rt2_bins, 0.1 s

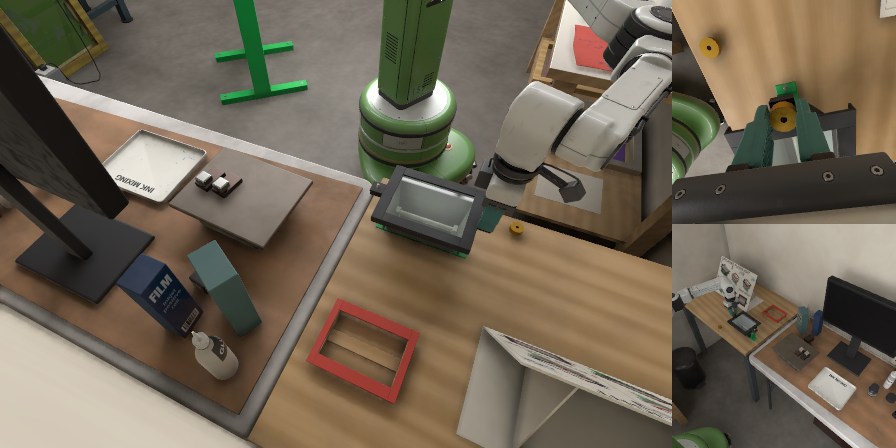R 682 -520 129, 0 0 -100, 48 -88 0, 27. Base. Camera 873 -969 692, -49 31 -81, 56 83 -3

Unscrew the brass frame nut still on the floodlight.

0 128 128 128 128 128 171 255 128 128 128
